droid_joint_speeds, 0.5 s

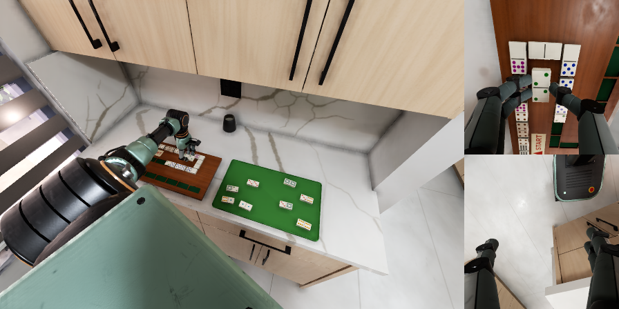R joints -35 7 141 0 -106 -83, 231 -278 116, 0 -9 -100, 5 99 -9, 126, tips 0 -75 146, 12 74 147, -12 74 147. L joints 12 47 61 46 -82 -1, 432 595 66, 0 1 -100, -94 -34 0, 23, tips 0 19 146, 12 -21 147, -12 -20 147. Torso joints 945. Base. Head 40 50. Camera 120 40 782, 49 42 -76, 64 -77 -1

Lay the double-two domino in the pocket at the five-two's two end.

[0.05, 0.13, -0.04, 0.13, -0.01, 0.11, 0.00, 0.000, 0.000, 0.000, 0.000, 0.000, 0.000, 0.000, 0.000, 0.000, 0.03, -0.03, 0.02, -0.06, -0.03, 0.03, 0.94, 0.000, 0.000, 0.000, 0.000, 0.000, 0.000, 0.000, 0.000, 0.000, 0.000, -0.151, 0.188, 0.000, 0.00, 0.00]
